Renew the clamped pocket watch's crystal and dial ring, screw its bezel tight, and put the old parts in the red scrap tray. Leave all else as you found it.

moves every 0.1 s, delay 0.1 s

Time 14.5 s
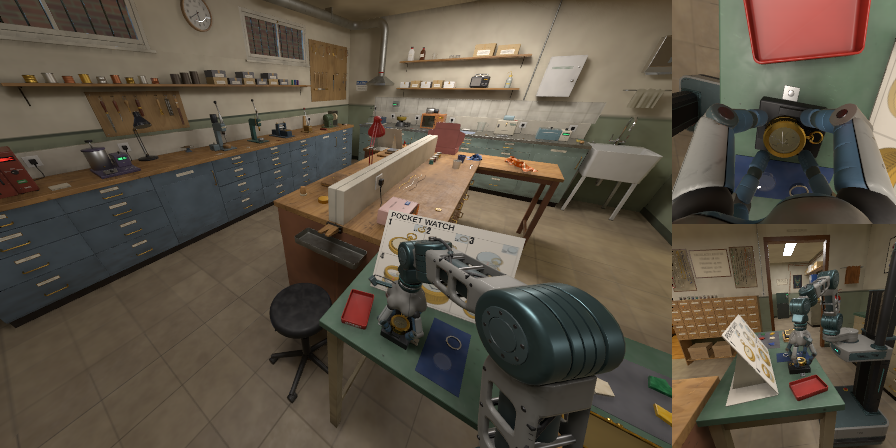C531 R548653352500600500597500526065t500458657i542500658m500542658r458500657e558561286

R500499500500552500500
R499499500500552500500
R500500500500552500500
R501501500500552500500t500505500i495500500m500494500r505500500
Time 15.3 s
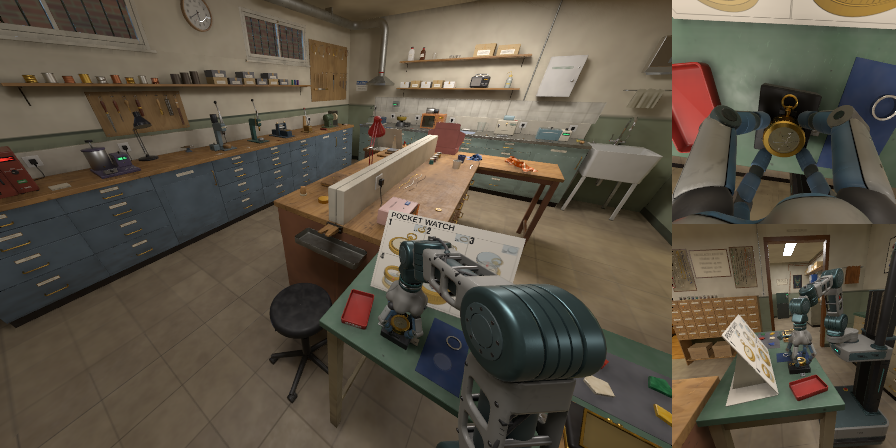C531 R548653352500600500527500404055t500463657i538500658m500537658r462500657e552560285

R500500499500501500500t500499500i495500500m500499500r505500500
Rt500502499i497500499m500496498r503500499
R500500500t500506498i493500497m500491497r507500497
Rt500510497i488500496m500487496r512500496
Ri487500496m500486496r512500496
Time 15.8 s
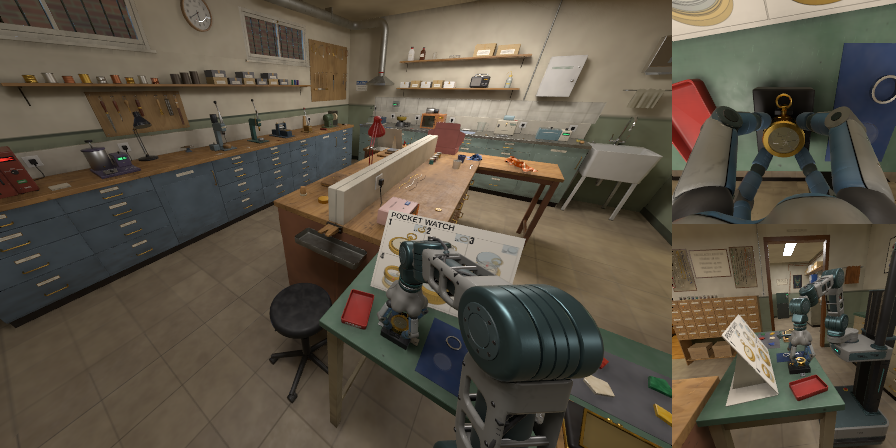C531 R548654352500600500518500402051t500465657i535500657m500535658r465500657e552560285

hold
R500499500500496500500i488500496m500487495
R500499500500478500500
R500500500500459500500
R500500500500450500500
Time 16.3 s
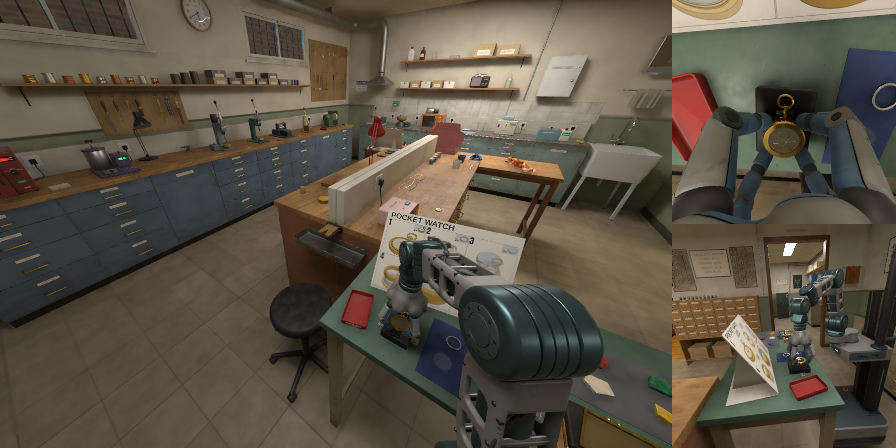C531 R548653352500600500532500405050t500465657i535500657m500534658r465500657e552560285

R500499500500448500500
R500499500500448500500
R500500500500447500500
R499500500500447500500
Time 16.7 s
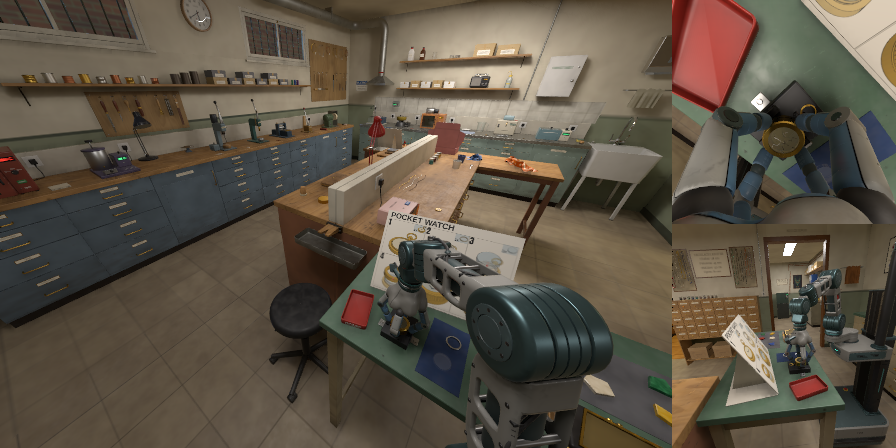C531 R549653352500600500589500453050t500465657i534500657m500534657r465500657e555561286

R500499500500448500500
R500499500500448501500
R500500500500448501500
R500500500500448500500
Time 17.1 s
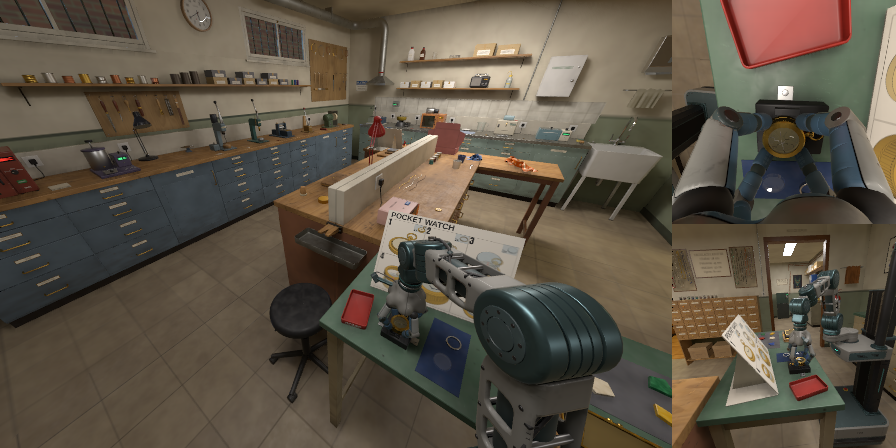C531 R548653352500600500595500531050t500465657i534500657m500534657r465500657e558561286

R499499500500448500500
R499499500500448500500
R499500499500448500500
R499499499500448500500
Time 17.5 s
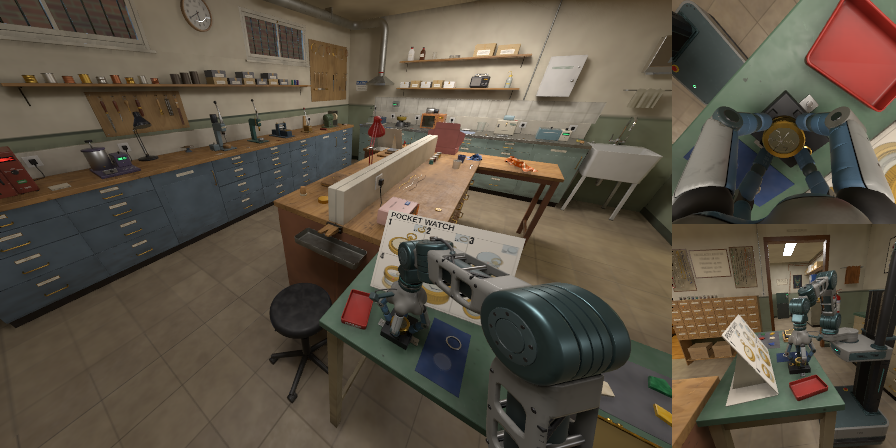C531 R548653352500600500546500589050t500465657i535500657m500534657r465500657e560561286

R499499500500447500500
R499500500500447500500
R500500499500448500500
R500499499500448500500
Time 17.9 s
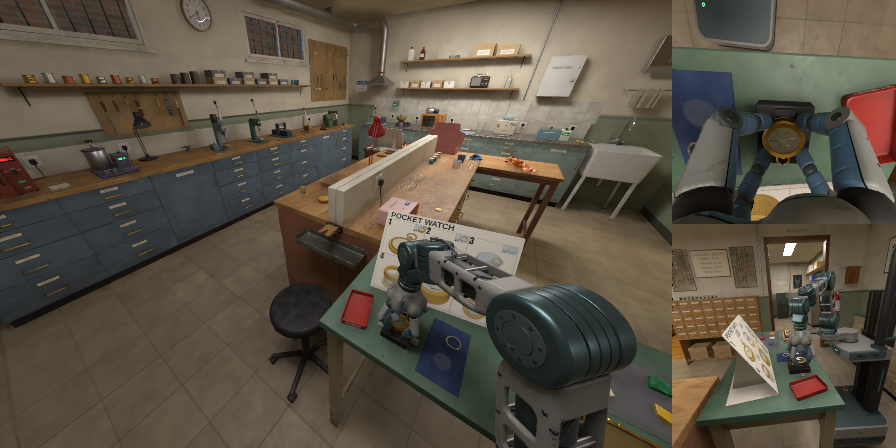C531 R548653352500600500468500595050t500465657i534500657m500534657r465500657e562562286

R500499499500448500500
R500499499500448500500
R499500499500448500500
R499500499500448500500
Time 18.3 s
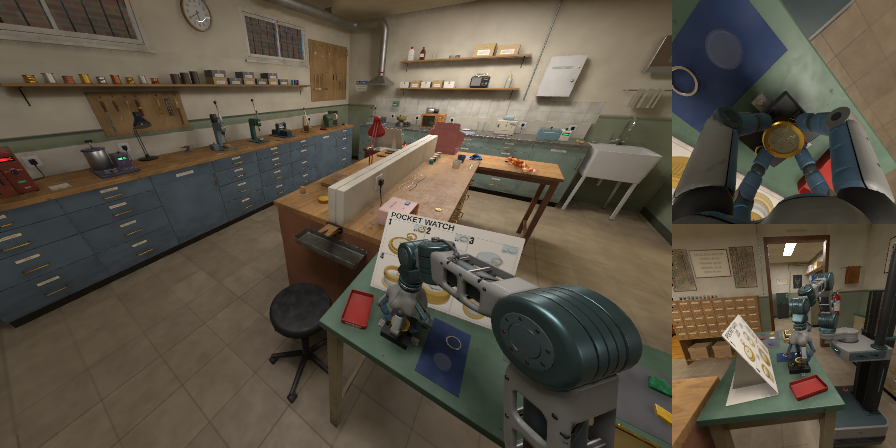C531 R548653352500600500410500545050t500465657i534500657m500534657r466500657e564563286

R500499499500448500500
R500499499500448500500
R500499499500448500500
R500499499500448500500
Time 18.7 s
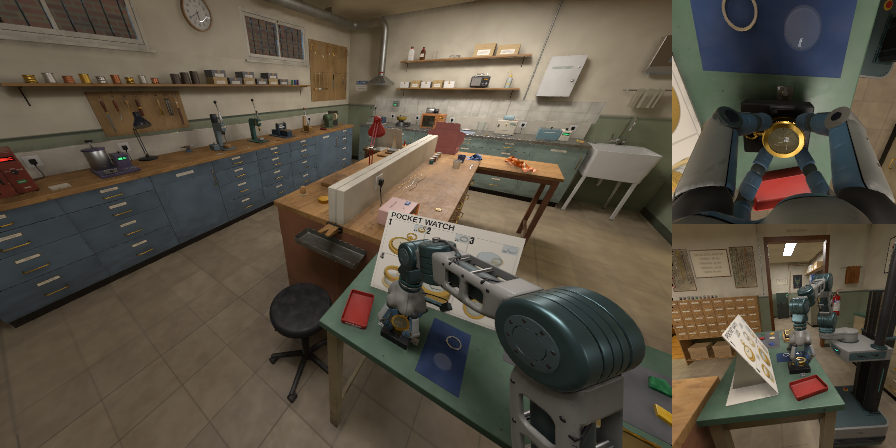C531 R548653352500600500405500468050t500465657i534500657m500534657r465500657e566564286

R500499499500448500500
R500499499500448500500
R500500500500451500500t500506498i491499497m500490497r509499497
R500499499500470500500t500502499i497500499m500497499r503500499
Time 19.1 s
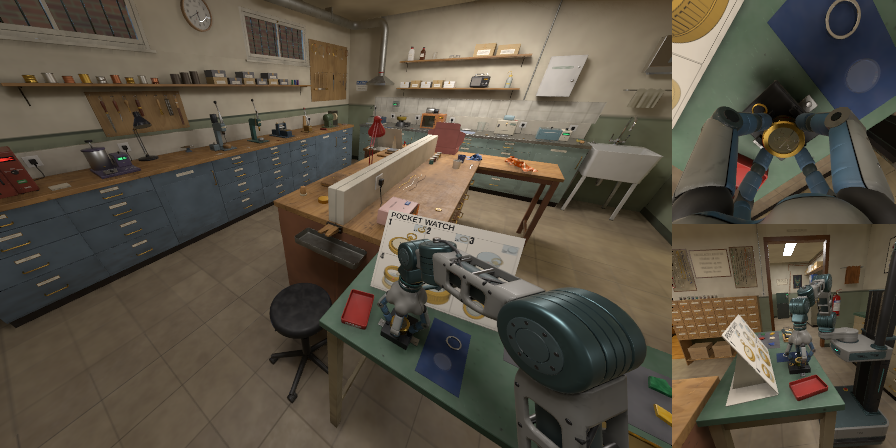C531 R548653352500600500456500410050t500465657i534500657m500534657r465500657e567565286

R500499499501490500500t500499500i501500500m500501500r499500500
Rt500497500i503500500m500503500r497500500
R500499500500500500500t500496500i505500500m500505500r495500500
R500500500t500494500i506500500m500506500r494500500
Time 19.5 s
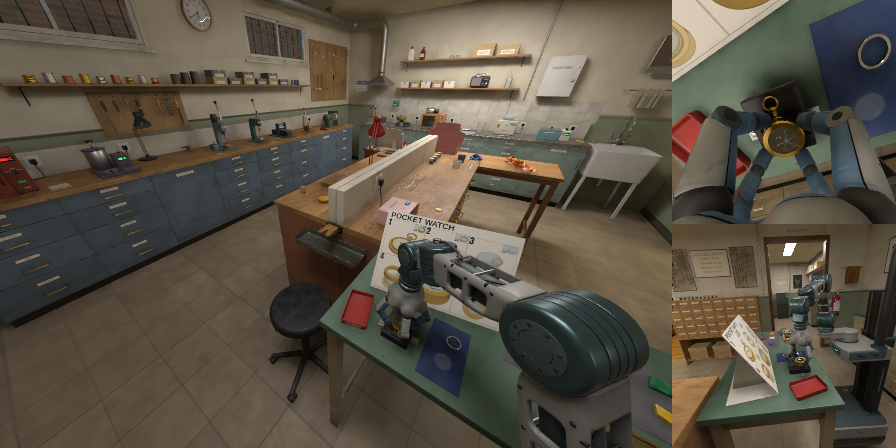C531 R548653352500600501482500402054t500463657i537500658m500536657r463500657e567565286

Rt500496500r496500500
Rt500498500i502500500
hold
hold
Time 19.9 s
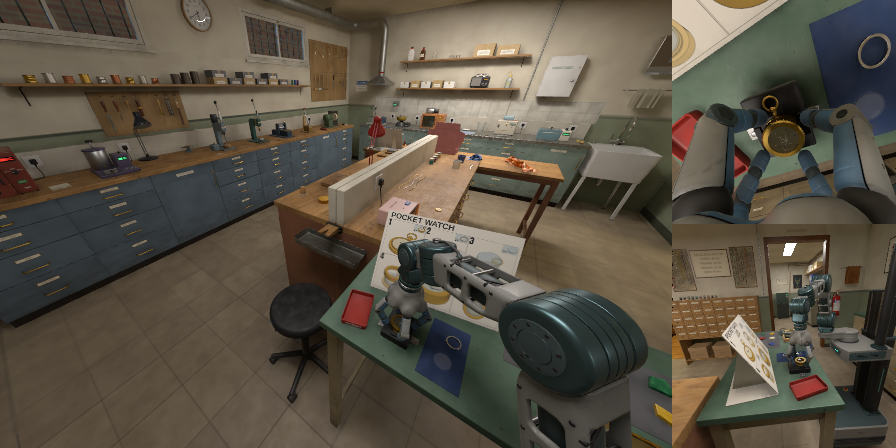C531 R548653352500600500482500402065t500458657i542500658m500542657r458500657e567565286

R500500500500504500500
R500500500500522500500
R500500500500541500500
R500500500500550500500
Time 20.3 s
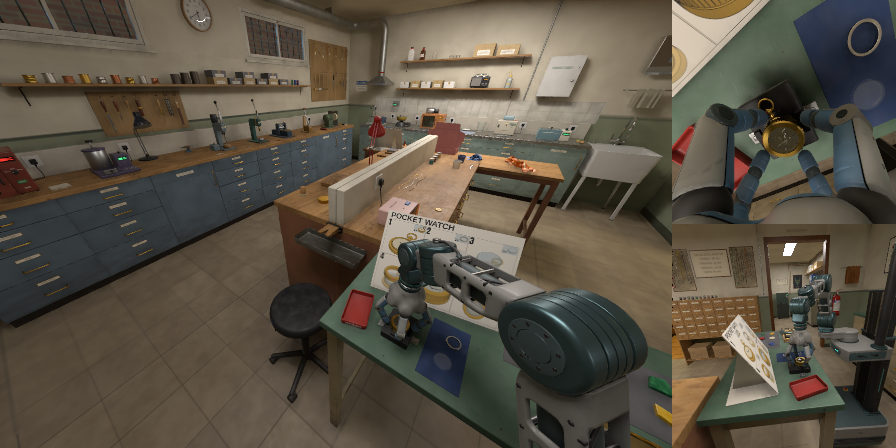C531 R549653352500600500460500408065t500458657i542500658m500542657r458500657e567565286

R500500500500552500500
R500499500500552500500
R500500500500552500500
R500500500500552501500
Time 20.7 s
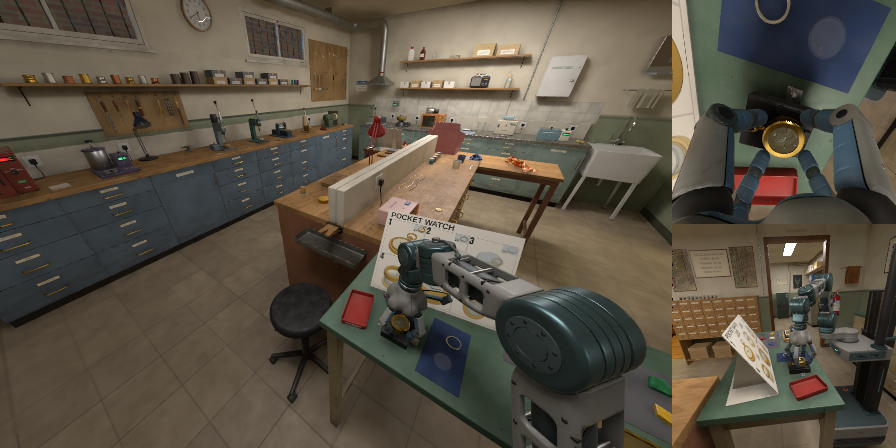C531 R548653352500600500407500463065t500458657i542500658m500542657r458500657e566564286

R500500500500552501500
R500500499499552500500
R500500500499552500500e499500501
R500500500500552500500
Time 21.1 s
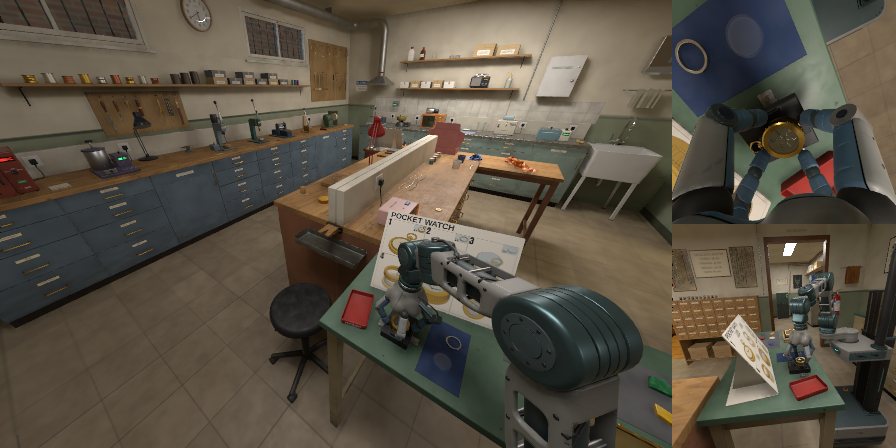C531 R548653352500600500408500540065t500458657i542500658m500542657r458500657e564563286

R501500500500552500500
R499500500500552501500
R500500500500552501500
R501500500500552500500
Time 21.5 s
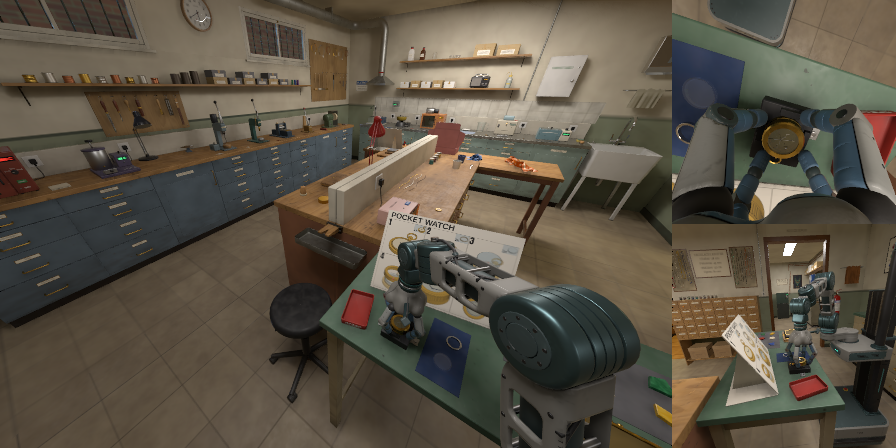C531 R548653352500600500464500593065t500458657i542500658m500542657r458500657e563562286

R500500500500552500500
R500500500500552500500
R501500500500552500500
R500500500500552500500
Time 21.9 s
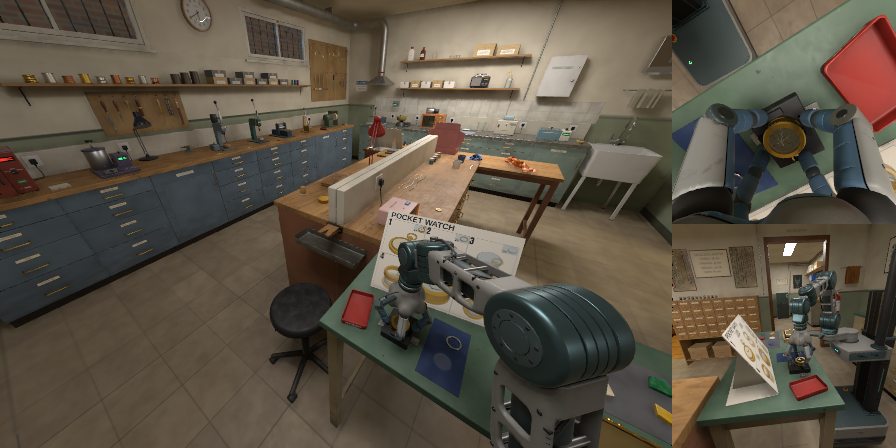C531 R548653352500600500541500591065t500458657i542500658m500542657r458500657e561562286

R499500500500552500500
R500499500500552501500
R500500500500551501500
R500500499500551500500
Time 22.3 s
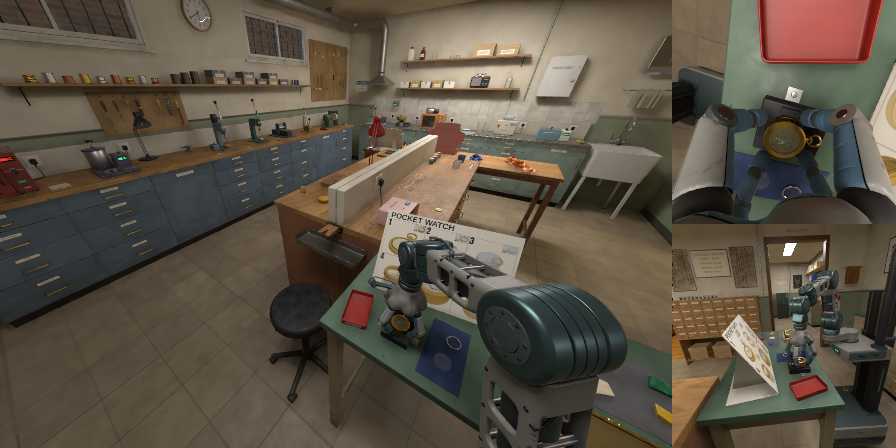C531 R548653352500600500594500535065t500458657i542500658m500542657r458500657e559561286

R500500499500552500500
R500500500500552500500
R500500501500552500500
R500500500500552500500
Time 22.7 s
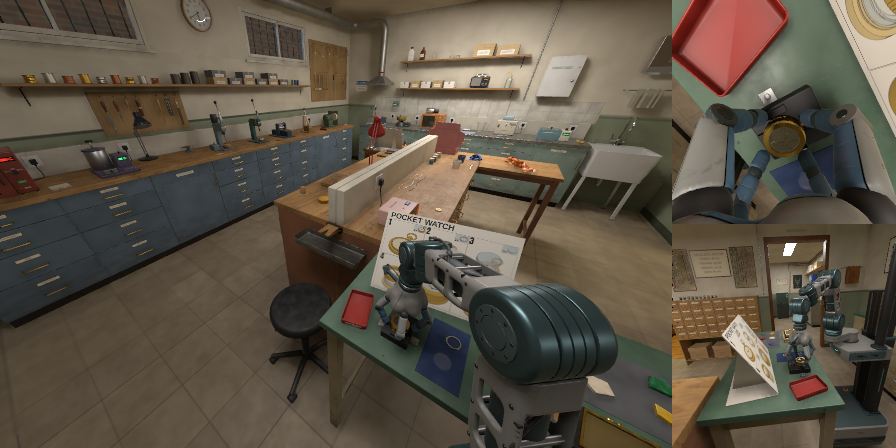C531 R548653352500600500591500458065t500458657i542500658m500542657r458500657e555560285

R500500500500552500500t500505500i495500500m500495500r505500500
R500500500500552500500e496500500
R500500500500548500500t500505500i495500500m500495500
R501500500500530500500t500505500i495500500m500495500r505500500
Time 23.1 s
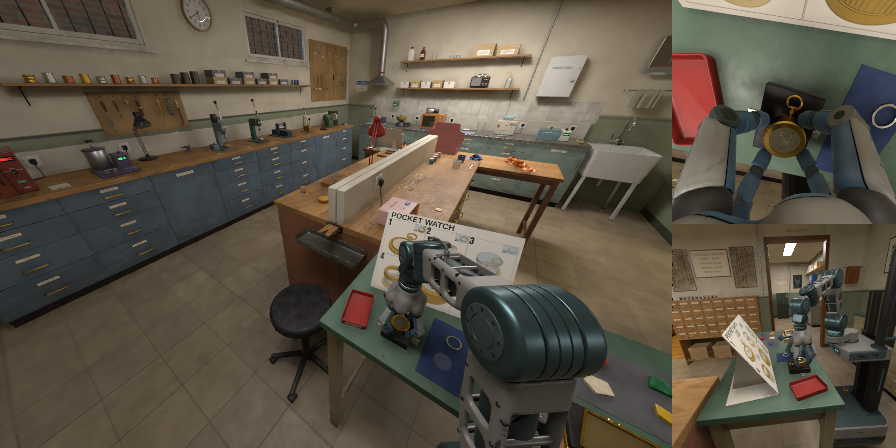C531 R548653352500600500535500406057t500462657i538500658m500538657r462500657e553560285

Rt500505500i495500500m500495500
Rt500499500i499500500m500499500r505500500
R500500499500500500500t500502499i495500499m500495499r504500499
Rt500506498i490500497m500491497r508500497
Rt500509497i486500495m500487495r512500495
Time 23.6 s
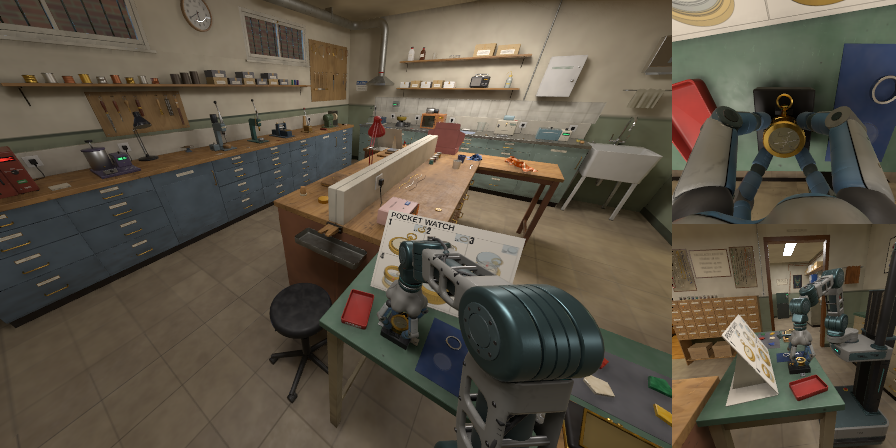C531 R548653352500600500518500402053t500464658i536500658m500536658r465500658e552560285

hold
Rr511500496
R500499500500496500500
R500499500500478500500
R500499500500459500500
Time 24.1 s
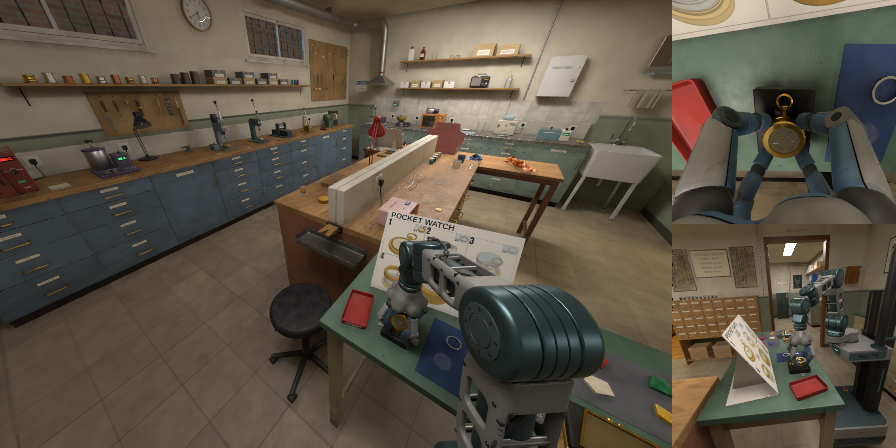C531 R548653352500600500520500402050t500465657i535500658m500534657r466500657e552560285

R500499500500450500500
R500499500500448500500
R500499500500447500500
R499501500500447500500
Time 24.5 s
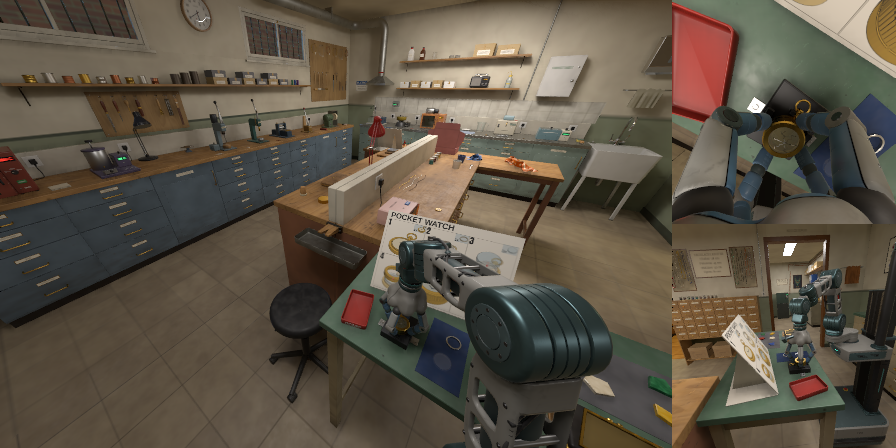C531 R548653352500600500578500437050t500465657i535500657m500534657r465500657e555560285

R499500500500448500500
R500499500500448500500
R500499500500448500500
R500499500500448500500
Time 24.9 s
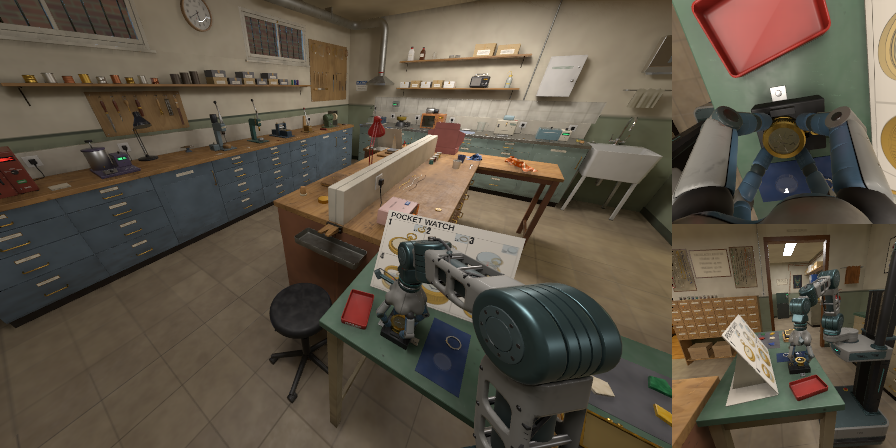C531 R548653352500600500599500511050t500465657i535500657m500535657r465500657e557561286

R500499500500448500500
R500500500500448500500
R500500500500448500500
R499500500499448500500
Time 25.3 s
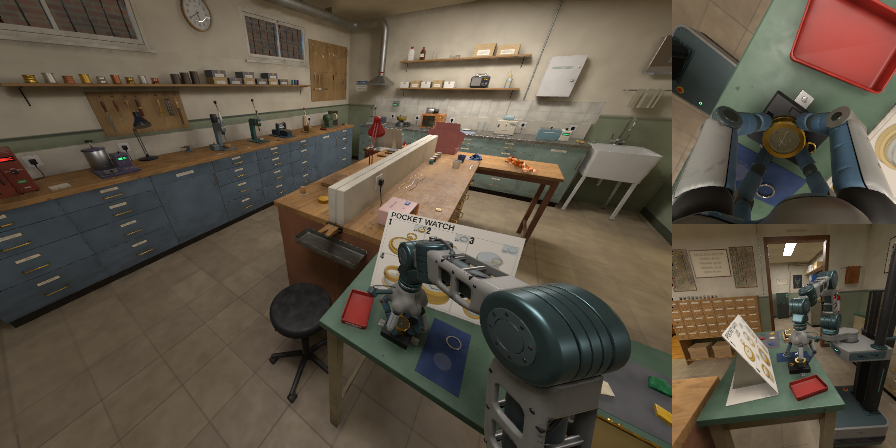C531 R548653352500600501562499578050t500465657i535500657m500534657r465500657e560561286

R499499500500448500500
R499499500500447500500
R499499500500447500500
R500500500500448500500
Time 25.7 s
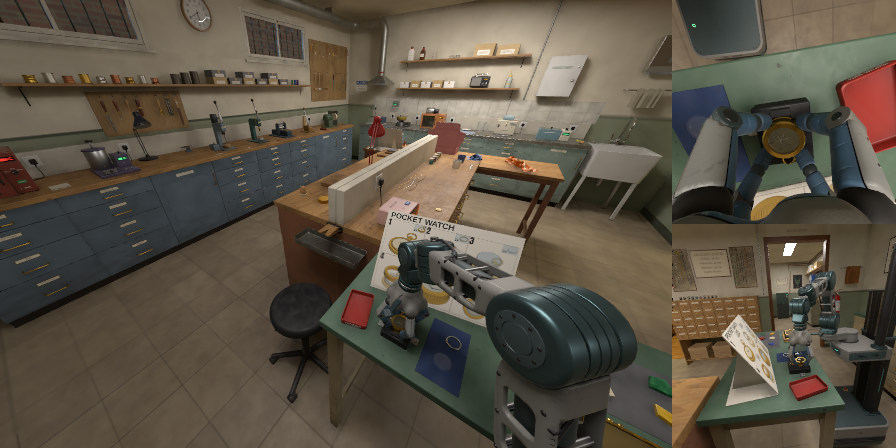C531 R548653352500600500488500599050t500465657i535500657m500534657r465500657e562562286

R500499499500448500500
R500499499500448500500
R500500499500448500500
R499500500500448500500
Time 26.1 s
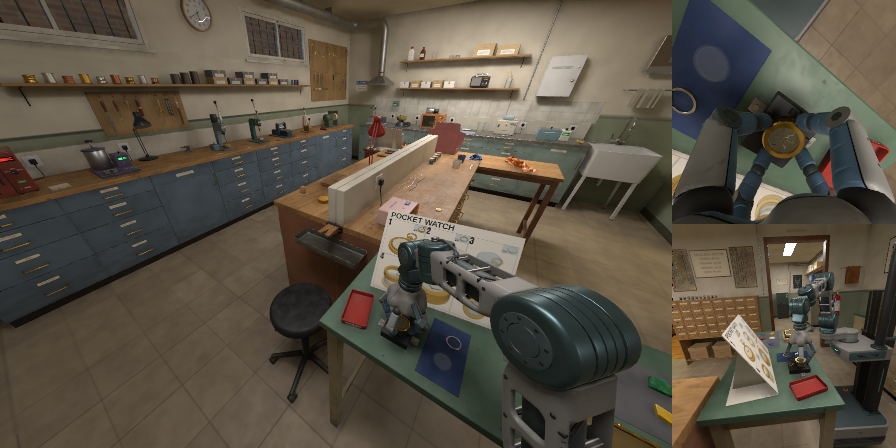C531 R548653352500600500421500561050t500465657i535500657m500534657r465500657e564563286

R499499500500448500500
R499499499500448500500
R500499499500448500500
R500499499500448500500
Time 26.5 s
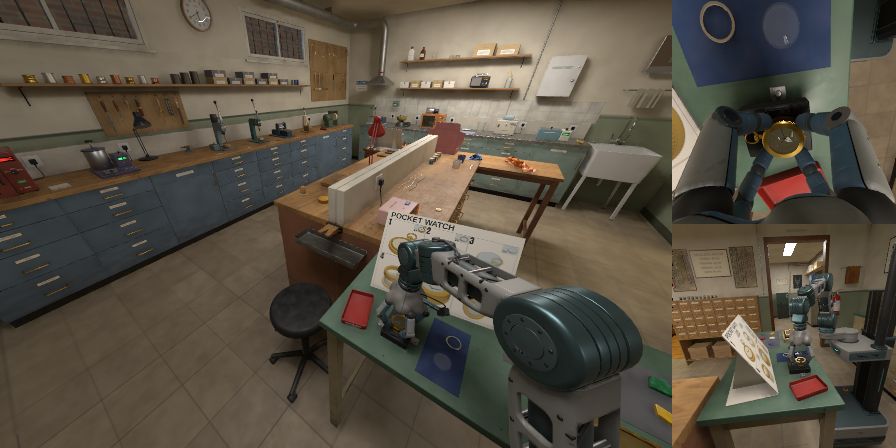C531 R548653352500600500401500487050t500465657i535500657m500534657r465500657e565564286

R500499499501448500500
R500499499501448500500
R500499499500448500500
R500500500500452500500t500506499i490499497m500492498r509499498
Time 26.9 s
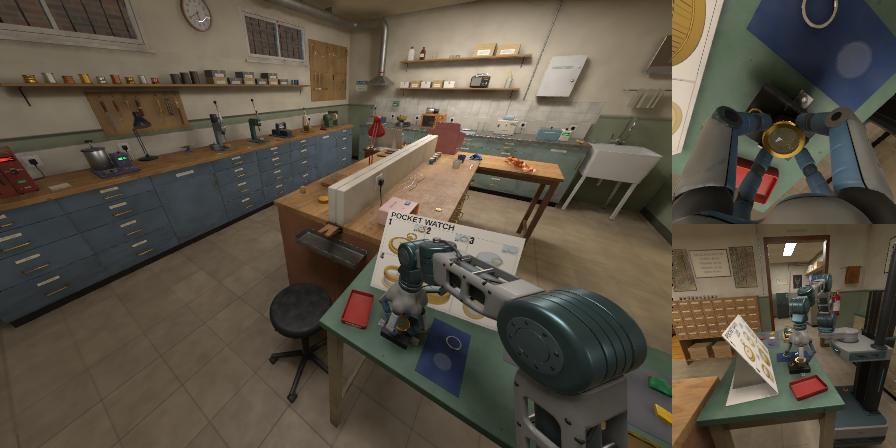C531 R548653352500600500439500421050t500465657i535500657m500534657r465500657e567564286

R500499500500470500500t500502499i497500499m500497499r503500499
R500499500500489500500t500499500i501500500m500501500r499500500
Rt500497500i503500500m500503500r497500500
Rt500495500i505500500m500505500r495500500
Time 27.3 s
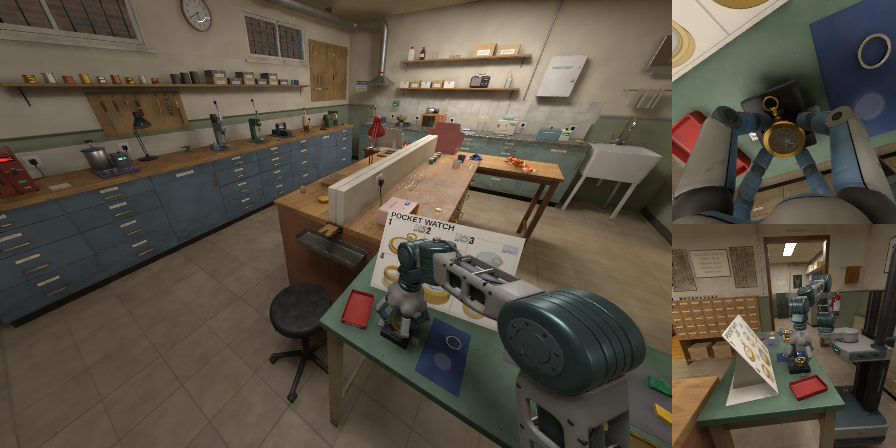C531 R548653352500600500482500402053t500464657i536500658m500536657r465500657e567565286

hold
Ri503500500r497500500
Rt500499500i502500500m500502500r498500500
Rt500499500
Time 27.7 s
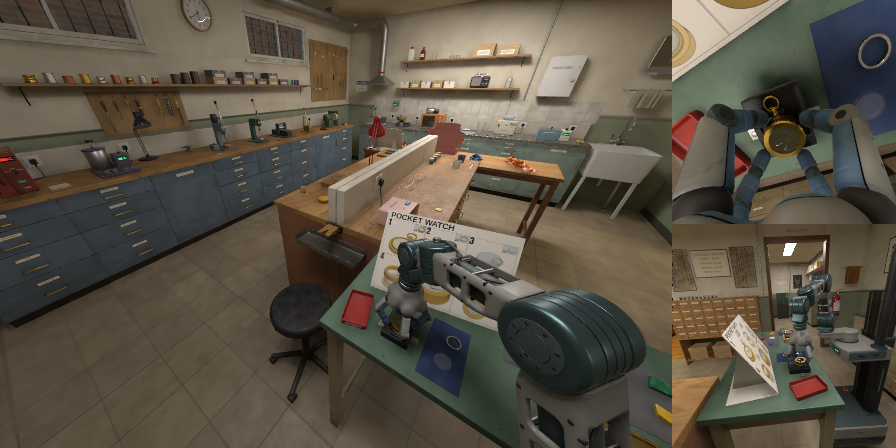C531 R548653352500600500482500402063t500459657i541500658m500541657r459500657e567565286

Rr499500500
R500500500500504500500m500501500r499500500
R500500500500523500500
R500500500500542500500
R500500500500551500500
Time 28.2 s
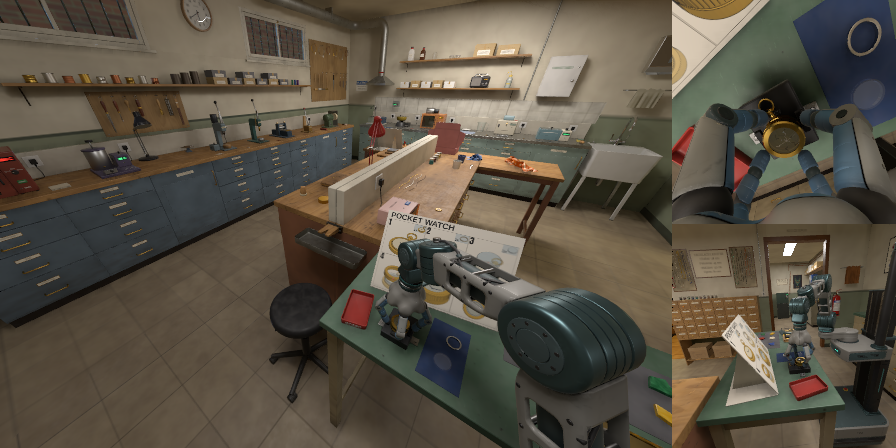C531 R548653352500600500459500409064t500458657i542500658m500542657r458500657e567565286

R500500499500554500500
R500500500500554500500
R500500500500553500500t500504500i494500500m500496500r505500500
R500500500500553500500
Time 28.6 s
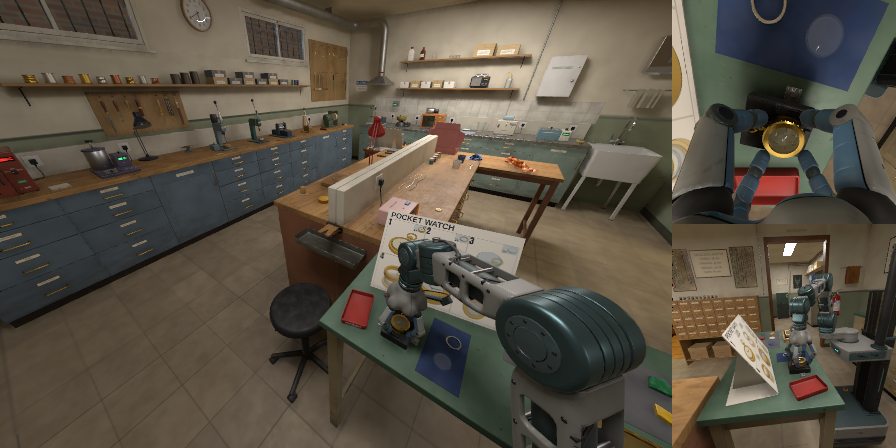C531 R548653352500600500406500466064t500458657i542500658m500542657r458500657e566564286

R500499500500550500500t500504500m500496500
R500500500500531500500t500504500i494500500m500496500r504500500
R500500500500511500500t500504500i495500500m500496500r504500500
Rt500504500i500500499m500496500r499500500
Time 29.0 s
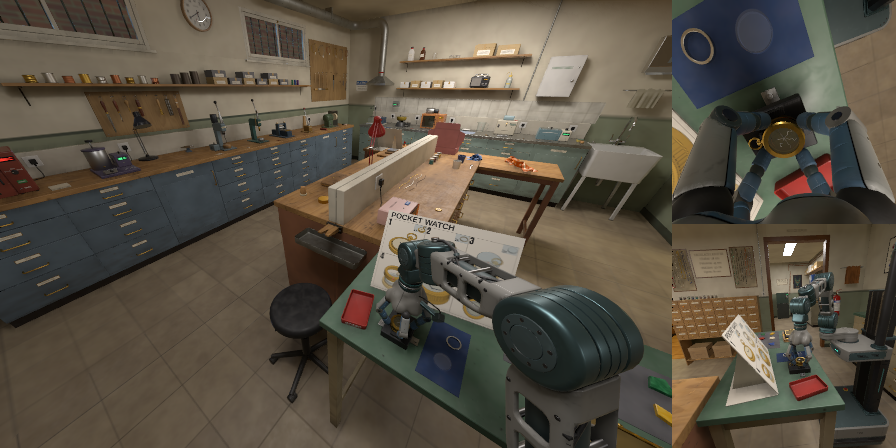C531 R548653352500600501403500524054t500464657i535500658m500537657r463500657e565563286

Rt500501500i497500499m500499500r502500500
Rt500503499i491500497m500494498r507500498
R500500500500496500500t500506497i486500496m500489496r513500496
R500500500500477500500t500508497i486500495m500488496r513500495
R500500500500457500500r513500496
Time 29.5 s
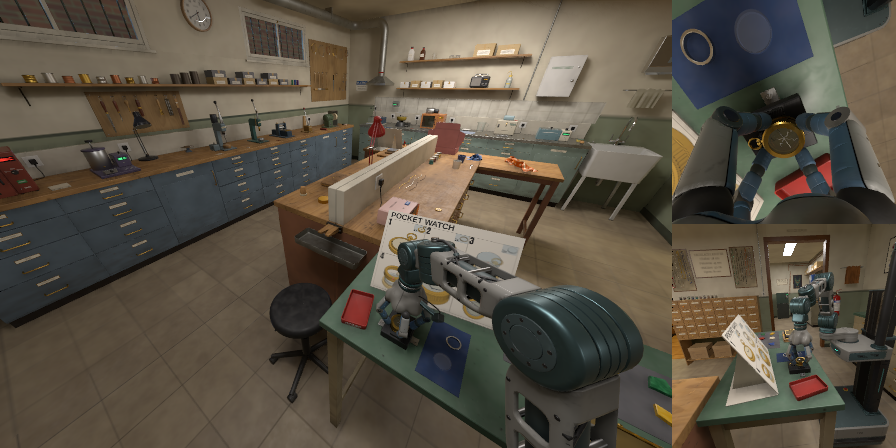C531 R548653352500600500402500522051t500465657i534500657m500535657r464500657e564563286

R500499500500448500500r512500496
R500499500500447500500
R500500500500447500500
R500500500500446500500
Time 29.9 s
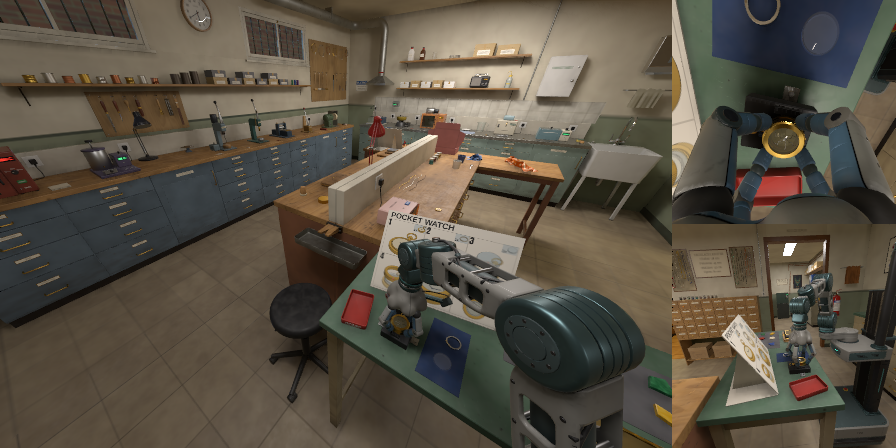C531 R548653352500600500412500452051t500465657i534500657m500535657r465500657e566564286

R499499500500446500500
R499499500500450500500
R500498499501469500500
R500495499501489500500
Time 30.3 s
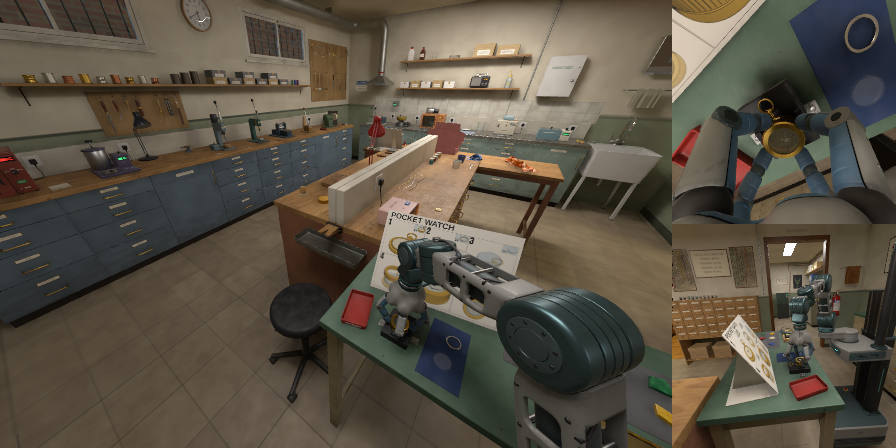C531 R548653352500600500472500404051t500465657i534500657m500535657r465500657e567565286

R500493499
R500492500
R500492501
R500492500
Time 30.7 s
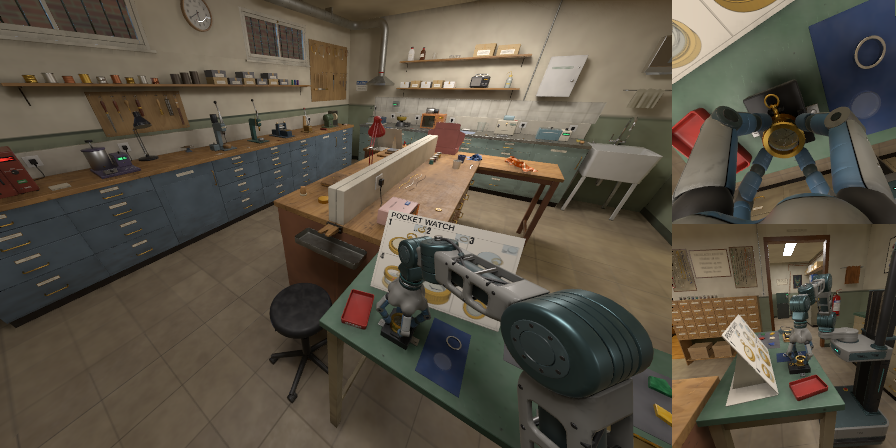C531 R548650352500600500482500402051t500465657i534500657m500535657r465500657e567564285

R500495500
hold
hold
R501495499
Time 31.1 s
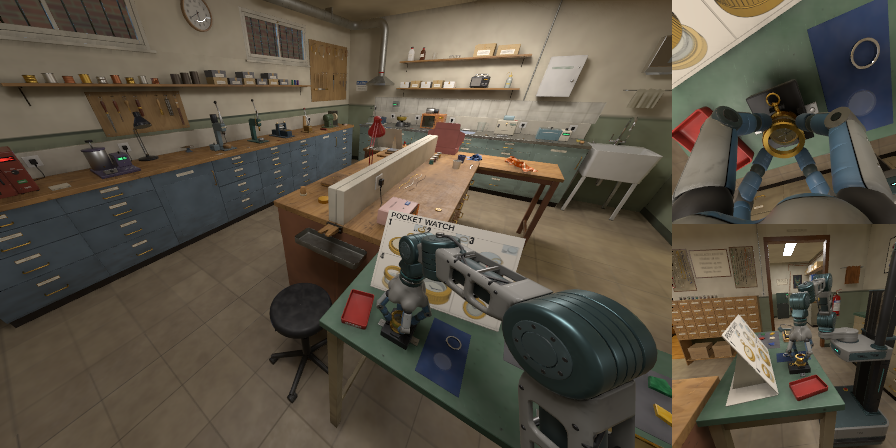C531 R548648352500600500482500402051t500465657i534500657m500535657r465500657e567564285

R503490497499503500500
R511490490499517500500
R520492482500531500500
R530495474500537500500
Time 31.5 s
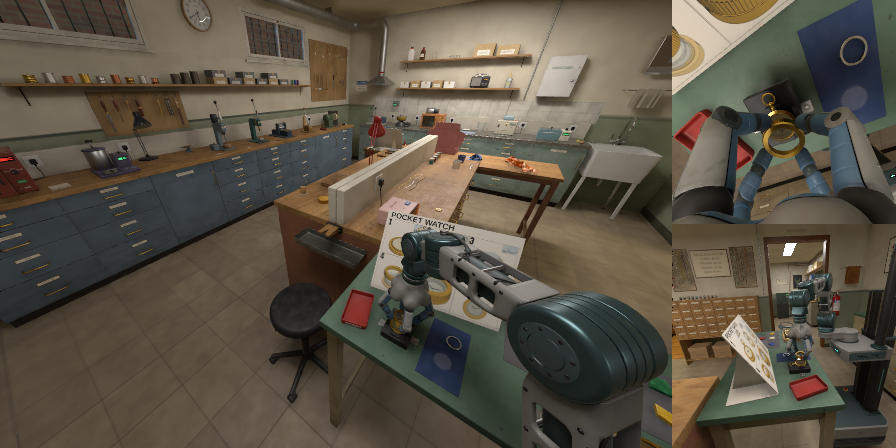C531 R550645350500600500471500404051t500465657i534500657m500535657r465500657e569563282

R536498469500538500500
R540499466500539500500
R541499464499539500500e522494465
R541500464499538500500
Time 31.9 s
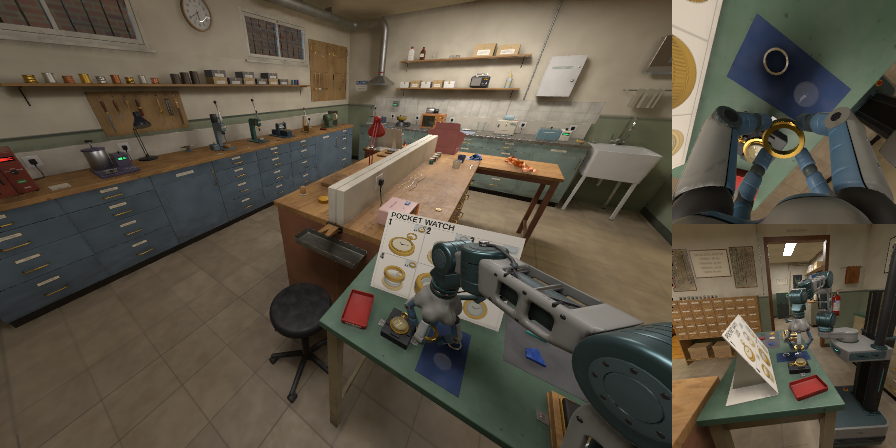C531 R565644337500600501424501436051t500465657i534500657m500535657r465500657e576558268

R541500464499538500500
R541500465499539500500
R540502465499539500500
R535511470499538500500
